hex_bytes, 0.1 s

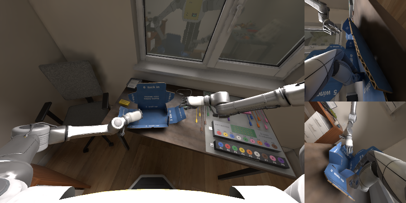R 215 581 451, -36 87 34, -93 -38 -2, 14, tips 15 29 134, 17 72 135, 7 47 80, -11 43 71. L -109 672 468, -2 60 80, -98 15 -14, 0, tips 17 -41 134, 18 -54 135, 7 -49 68, -11 -46 60. Base. Head 0 49. Camera 707, 0 75 66, 100 0 0

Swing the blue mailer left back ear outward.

81691386588E8487ECBCB7F77D3800800831800800800800800800800800800800800800800FFF800800800800800800800800800800800800800800800800800
